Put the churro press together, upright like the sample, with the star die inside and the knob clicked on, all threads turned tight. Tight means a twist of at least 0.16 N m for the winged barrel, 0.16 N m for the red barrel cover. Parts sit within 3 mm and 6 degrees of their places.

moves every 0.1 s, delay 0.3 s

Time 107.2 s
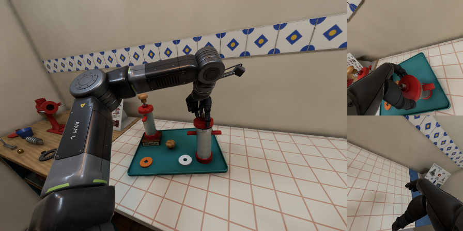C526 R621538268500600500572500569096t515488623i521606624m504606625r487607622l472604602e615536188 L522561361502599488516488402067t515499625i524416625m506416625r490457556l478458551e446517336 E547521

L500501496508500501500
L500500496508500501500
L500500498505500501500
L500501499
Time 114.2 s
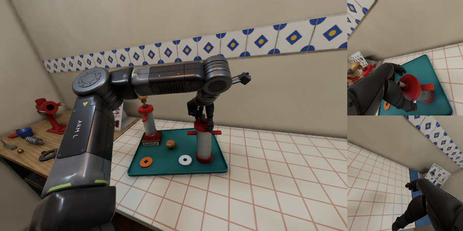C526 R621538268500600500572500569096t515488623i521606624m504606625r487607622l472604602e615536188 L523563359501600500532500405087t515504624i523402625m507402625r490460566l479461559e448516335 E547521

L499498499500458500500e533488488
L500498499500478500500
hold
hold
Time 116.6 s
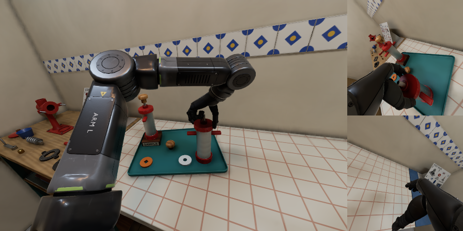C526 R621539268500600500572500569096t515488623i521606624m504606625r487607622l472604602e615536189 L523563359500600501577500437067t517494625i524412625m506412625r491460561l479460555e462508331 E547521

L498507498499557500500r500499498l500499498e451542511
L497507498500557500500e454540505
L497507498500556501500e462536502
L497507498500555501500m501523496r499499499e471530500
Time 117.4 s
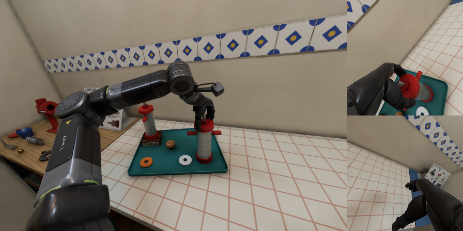C526 R621538268500600500572500569096t515488623i521606624m504606625r487607622l472604602e615536188 L523564359500600500434500425067t516494624i524412625m506412625r490458556l478458551e428532337 E547521

L497507500499554501500
L497507500499556501500
L497507501499557501500
L498507501500557501500
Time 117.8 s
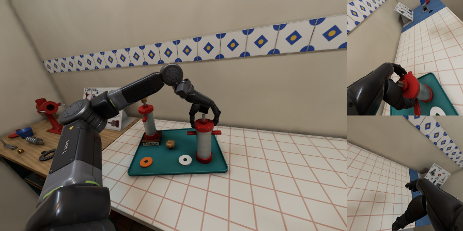C526 R621538268500600500572500569096t515488623i521606624m504606625r487607622l472604602e615536188 L522564359500600501400500499067t515494624i524412625m507411625r490458556l478458551e427538339 E547521

L498507501500557501500e552496508
L498507501500557501500e555492504
L498507501500546502500e546493501
L498507500500524502500
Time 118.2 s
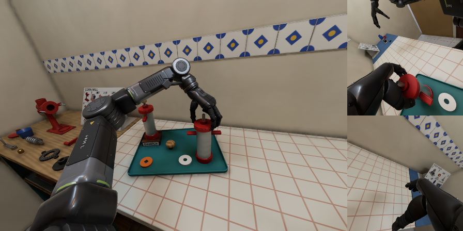C526 R621538268500600500572500569096t515488623i521606624m504606625r487607622l472604602e615536188 L522564359501600500423501564067t514494624i524412625m507411625r490458556l478458551e443538344 E547521

hold
hold
hold
L499503501t503467496i498517499m500518498r500499500
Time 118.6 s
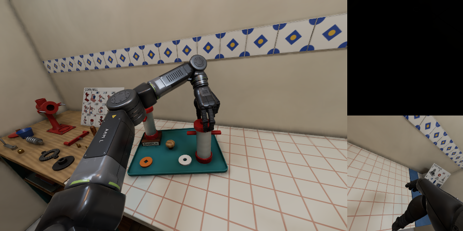C526 R621538268500600500572500569096t515488623i521606624m504606625r487607622l472604602e615536188 L522564359501600500482500598067t514495624i524413625m507412625r490458556l478458551e459534344 E547521

L499500501t501489500i499506500m500506500r500499500
Lt500501500i500499500m500499500r500501500
Lt500501500i500499500m500499500r500501500
Lt500502500i500499500m500499500
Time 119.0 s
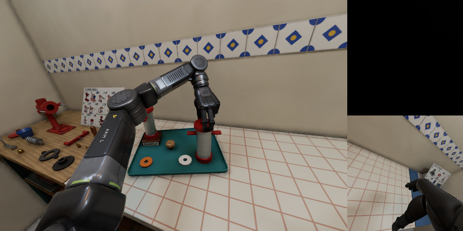C526 R621538268500600500572500569096t515488623i521606624m504606625r487607622l472604602e615536188 L522564359500600500483500599068t513495624i524413625m507411625r490458556l478458551e460534344 E547521

L499500500500499500500t500502500i500498500m500499500
L500499500500492500500t500506500i500495500m500495500r500500501l500501501
L501498500500483500500t501509500i499491500m500489500r500502503
L500498500501467500500t501506500i499491500m499489500r500501506l501502505
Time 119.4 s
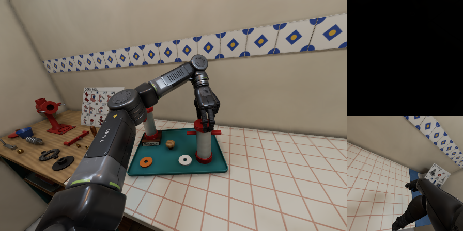C526 R621538268500600500572500569096t515488623i521606624m504606625r487607622l472604602e615536188 L522564359500600500483500599073t513497624i524410625m507409625r490458556l478458551e460534344 E547521

L499498499501453500500t501502500i499496500m499496500r500501504l501501504e455502497
L499498499500445499500t501499500i500501500m500503500l501502504
L499498499500443499500r500499504l500500504
L500499499500443499500m500503500l500500504e456503489
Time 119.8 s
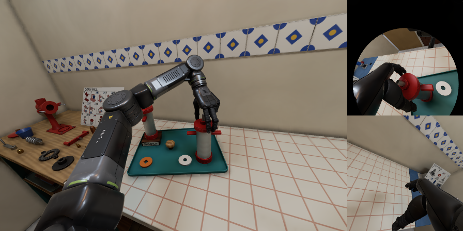C526 R621538268500600500572500569096t515488623i521606624m504606625r487607622l472604602e615536188 L522564359500600500467500594088t514505624i524403625m507401625r490459558l478459552e454535344 E547521

L500499499500443499500
L500499498500446499500r500500502
L500499498501448499500r500501501
L500499498501449500500e492489493
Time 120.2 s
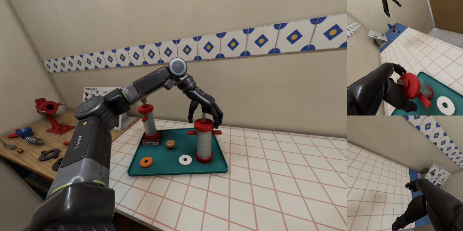C526 R621538268500600500572500569096t515488623i521606624m504606625r487607622l472604602e615536188 L522563359499600500406499535087t515504624i524402625m507402625r490459564l478461558e434536340 E547521

L501498499500449500500
L501498499500447500500
L501499498500445500500
L500499498500443500500e533468499
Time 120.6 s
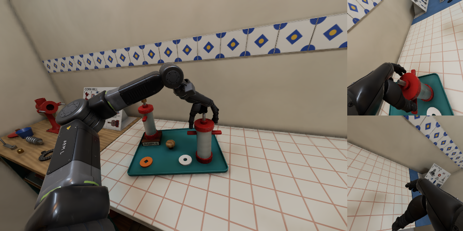C526 R621538268500600500572500569096t515488623i521606624m504606625r487607622l472604602e615536188 L522564359500600500405500469087t515504624i524402625m506402625r490459566l478461560e425535337 E547521

L500498499501443500500
L500498499501443501500e548468497
L500499499500443501500e552472495
L500499499500443501500
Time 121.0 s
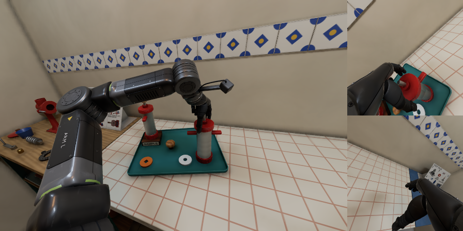C526 R621538268500600500572500569096t515488623i521606624m504606625r487607622l472604602e615536188 L522564359500600499461499408087t515504624i524402625m506402625r490460566l478461560e433526336 E547521

L499499499500442501500e552485494
L499500498499442501500e550487492
L499500498499443500500e546485487
L500499498500457500500e534489488
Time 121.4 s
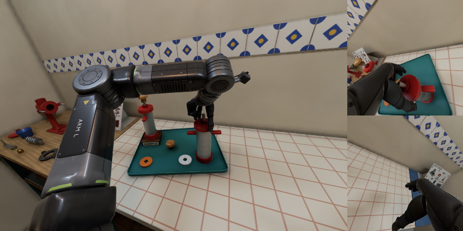C526 R621538268500600500572500569096t515488623i521606624m504606625r487607622l472604602e615536188 L522563359501600500539500408087t515504624i524402625m506402625r490460566l478461560e452514335 E547521

L500498499500479500500
hold
L498499500500500500500
hold
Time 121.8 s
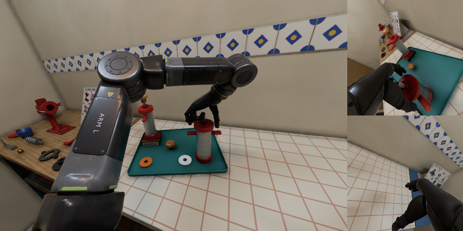C526 R621538268500600500572500569096t515488623i521606624m504606625r487607622l472604602e615536188 L522564359500600500592500460087t515504624i524402625m506402625r490460566l478461560e469509331 E547521

hold
L500499499t500499500i500501500m500501500
Lt500494500i500505500m500505500
Li500505500m500505500
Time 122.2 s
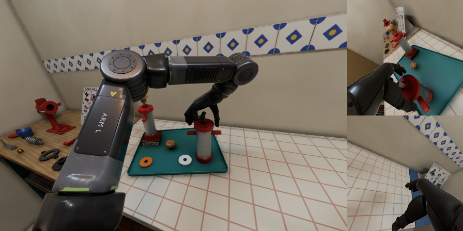C526 R621538268500600500572500569096t515488623i521606624m504606625r487607622l472604602e615536188 L522563359500600500593500464087t515504624i524402625m506402625r490460566l478461560e471509330 E547521

Lt500495500i500505500m500505500
Lt500495500i500505500m500505500
Lt500495500i500505500m500505500
Lt499500500i500505500m500505500
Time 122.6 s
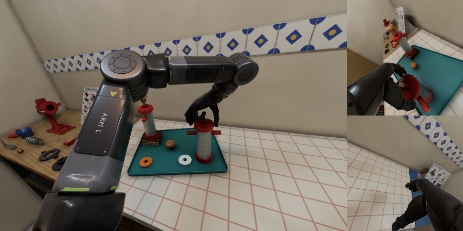C526 R621538268500600500572500569096t515488623i521606624m504606625r487607622l472604602e615536188 L522563359500600500593500464077t515499624i524407625m506407625r490460566l478461560e471509330 E547521

Lt500501500i500505500m500501500
Lt500489501m500504500
Lt501471498i499511500m500511499r500500498l501500498
Lt503456493i499518499m500518497r500500497
L499502499500504500500t503455491i498521498m500520496l501500497
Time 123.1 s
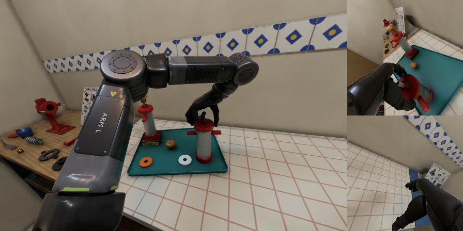C526 R621538268500600500572500569096t515488623i521606624m504606625r487607622l472604602e615536188 L522563359500600500593500464072t515499624i524412625m506411625r490460566l478461560e471509330 E547521

L499506499500511500500i498523498m500522496r500500497
L499507500500525500500r500500497l501500497
L499507500499542500500e472500503
L499507500499554500500r500500497l500500498e460502504
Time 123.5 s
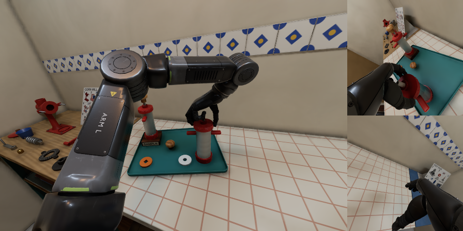C526 R621538268500600500572500569096t515488623i521606624m504606625r487607622l472604602e615536188 L522563359500600500593500463067t516494625i524413625m506412625r490460563l479461558e470509330 E547521

L499507500499557501500l500500498e453511508
L499507500499557501500e449526514
L499507499499558500500t502457491r500499498l500499498e447541518
L498507500500558500500
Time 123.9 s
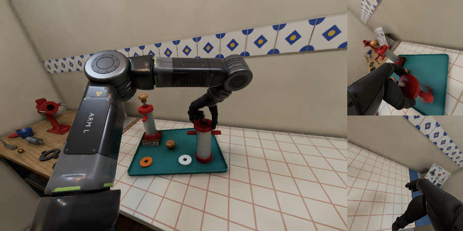C526 R621538268500600500572500569096t515488623i521606624m504606625r487607622l472604602e615536189 L523564360501600500562500421067t516494625i524413625m506412625r490460560l479461555e460509332 E547521

L498507500500558500500
L498507499500557500500r500499499l500499499
L498507499499555500500
L498507500499555501500e478526500
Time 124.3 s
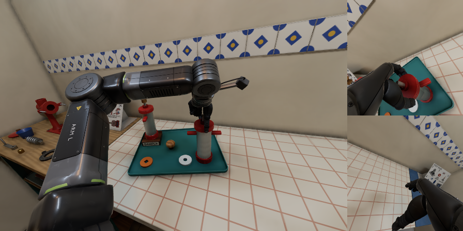C526 R621538268500600500572500569096t515488623i521606624m504606625r487607622l472604602e615536189 L523564359500600500485500401067t515495625i524413625m506412625r490459558l479460552e440521337 E547521

L498507500500553501500r499499499l500499499e487518500
L498507500500553500500
L498507500499552500500
L498507500499553501500
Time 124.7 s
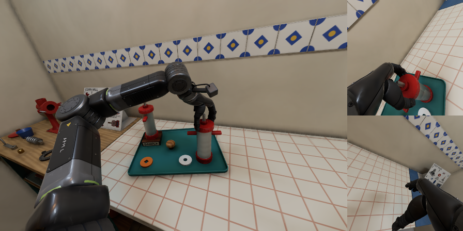C526 R621538268500600500572500569096t515488623i521606624m504606625r487607622l472604602e616536189 L523564359500600500419500441067t515495625i524413625m506412625r490458557l478459552e427534337 E547521

L498507500499555501500
L498507500499556501500
L498507500499558501500
L499507500500558501500
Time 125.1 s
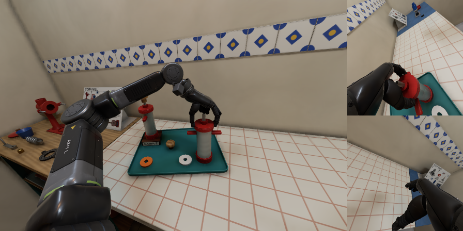C526 R621538268500600500572500569096t515488623i521606624m504606625r487607622l472604602e615536189 L523564358500600500401500511067t515495625i524413625m506412625r490458556l478458551e429537339 E547521

L499507500500558501500e554495506
L499507500500553501500e550494502
L499507500499534501500e533496500
hold
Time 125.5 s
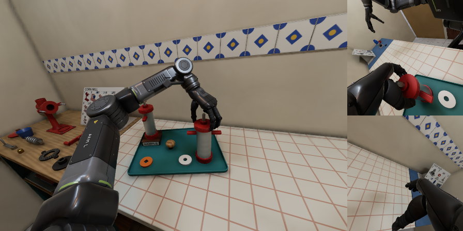C526 R621538268500600500572500569096t515488623i521606624m504606625r487607622l472604602e615536188 L522564358500600500438500578067t515495625i524413625m506412625r490458556l478458551e446537344 E547521

hold
hold
L499506500t502458492i498521498m500520496r500499500
L499503500t501479499i499510500m500510499
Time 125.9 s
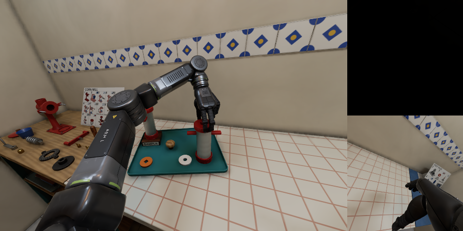C526 R621538268500600500572500569096t515488623i521606624m504606625r487607622l472604602e615536188 L522564359501600499483501599067t515495624i524413625m506412625r490458556l478458551e460535344 E547521

L499500500t500501500i500500501m500500501r500501500
Li500499500m500499500r500501500
L499500499t500501500i500499500m500499500
L499500499501500500500t500501500i500498500m500498500
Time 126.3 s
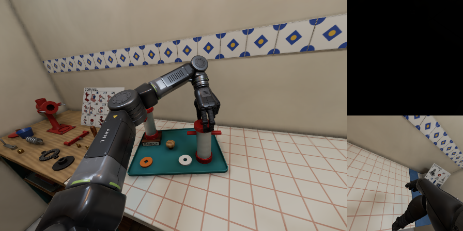C526 R621538268500600500572500569096t515488623i521606624m504606625r487607622l472604602e615536188 L522564359500600500483500599067t515495624i524413625m506412625r490457556l478458551e460535344 E547521

L499499499501499500500t500503500i500497500m500497500
L500498500500492500500t500508500i500491500m500491500r500502502l500501501
L501497501500483500500t500507500r500501506l501502505
L500498501500467500500t500504500m500495500r500501506l500502504
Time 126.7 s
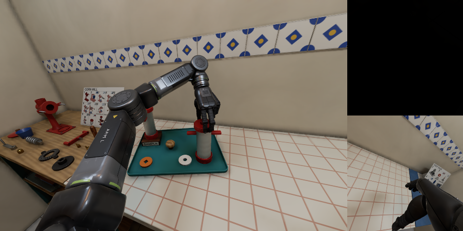C526 R621538268500600500572500569096t515488623i521606624m504606625r487607622l472604602e615536188 L522564358500600500483500599073t515498624i524411626m506410625r490458556l478458551e460535344 E547521

L499499500500453500500l501502506e456501497
L499499499500445500500t500499500m500501500r500500502
L499498498500443499500r500500502l501500504
L500499498501443499500r500500502l500500502
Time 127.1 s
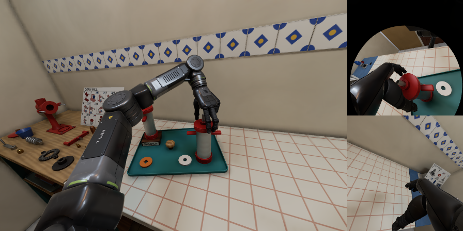C526 R621538268500600500572500569096t515488623i521606624m504606625r487607622l472604602e615536188 L522564359499600500459500591088t515505624i524402626m506401625r490460561l478460555e454535344 E547521

L500499499501444499500r500500502e463501488
L500499499500446499500r500500502
L500499498500448499500
L500499498500448499500
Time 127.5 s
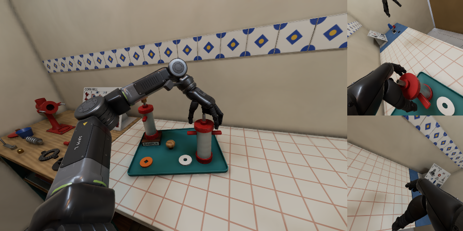C526 R621538268500600500572500569096t515488623i521606624m504606625r487607622l472604602e615536188 L522564359499600500406499535087t515504624i524402626m506402625r490460564l479461559e434537341 E547521

L501498498501448500500e501485496
L501498499500447500500
L501498499500445500500
L500499499500443500500e533468499
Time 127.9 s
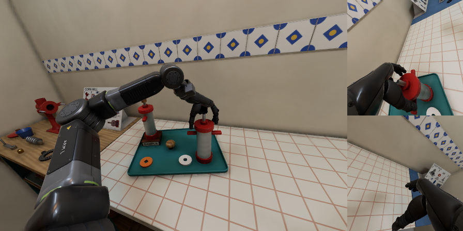C526 R621538268500600500572500569096t515488623i521606624m504606625r487607622l472604602e615536188 L522564359499600499405499470087t515504624i524402626m506402625r490460566l478461559e426536337 E547521

L500499499501443501500
L500499499501443501500
L500499499500443501500e552473496
L499499499500443501500
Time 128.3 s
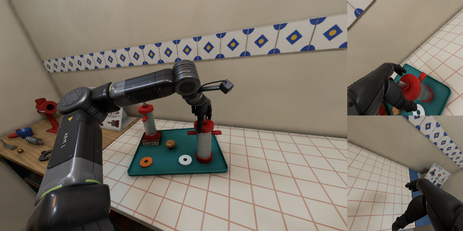C526 R621538268500600500572500569096t515488623i521606624m504606625r487607622l472604602e615536188 L522564359501600499461499408087t515504624i524402626m506402625r490460566l478461559e433526337 E547521

L499499498500443501500e551484494
L499500498499442501500e550485490
L499499498499443501500e547485486
L500498499500457500500e534489488
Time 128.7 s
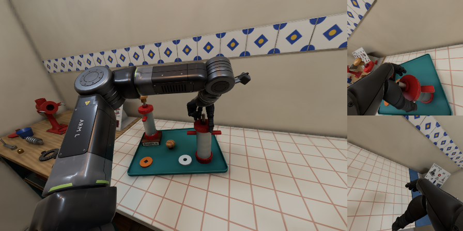C526 R621538268500600500572500569096t515488623i521606624m504606625r487607622l472604602e615536188 L522564359501600500539500408087t515504624i524402626m506402625r490460566l478461559e452515335 E547521

L500498499500480500500
L498499499500495500500
hold
hold
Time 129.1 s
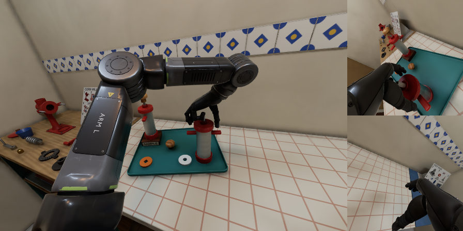C526 R621538268500600500572500569096t515488623i521606624m504606625r487607622l472604602e615536188 L522564359500600500592500460087t515504624i524402626m506402625r490460566l478461559e469509331 E547521

Lt500496500i499503500m500503500
Lt500495500i499504500m500505500
Lt500495500i500504500
Lt500495500i500504500m500505500
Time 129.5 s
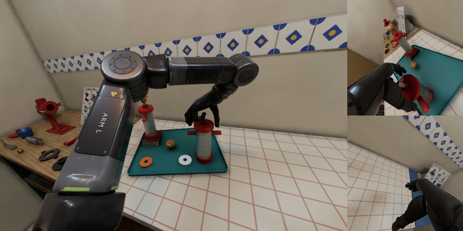C526 R621538268500600500572500569096t515488623i521606624m504606625r487607622l472604602e615536188 L522564359500600500593500464087t515504624i524402626m506402625r490460566l478461559e471509330 E547521

Lt499495500i500504500m500505500
Lt499500500i500504500m500505500
Li500504500m500505500
Lt500501500i500504500m501500500
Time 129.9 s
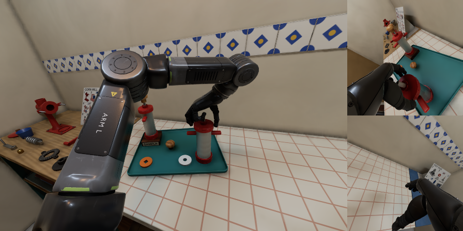C526 R621538268500600500572500569096t515488623i521606624m504606625r487607622l472604602e615536188 L522564359500600500593500464077t516499624i524407626m506407625r490460566l478461559e471509330 E547521

Li500504500m500499500
Li500499500m500500499
Lt500482500i500507500m500509499r500500499l501500499
Lt501466497i499515499m500517497r500500497l501500497
L500500499500501500500t503456493i498522498m500521496
L500504499500507500500i498521498r500500497
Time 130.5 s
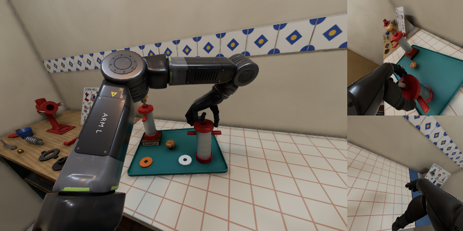C526 R621538268500600500572500569096t515488623i521606624m504606625r487607622l472604602e615536188 L522564359500600500593500464073t515499624i524411626m506411625r490460566l478461559e471509330 E547521

L499507499500517500500t503456492i498523498m500523496r500500497l501499497
L499507499500534500500t503457492e478499502
L500507499499549500500r500500497e465500503
L500507499499557500500r500499497l500500498e456506506
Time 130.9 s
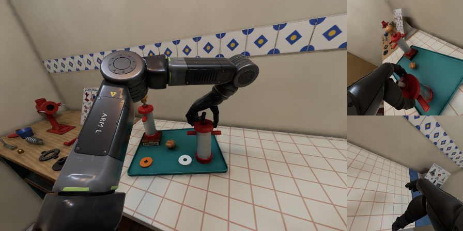C526 R621538268500600500572500569096t515488623i521606624m504606625r487607622l472604602e615536188 L522564359500600501591500458068t515495625i524413625m506412625r490460562l479461556e470509331 E547521

L500507498499558500500e450520512
L499507498499558501500e448532515
L499507497499558501500r500499498l500499498e448543516
L499507497499558500500e450544511
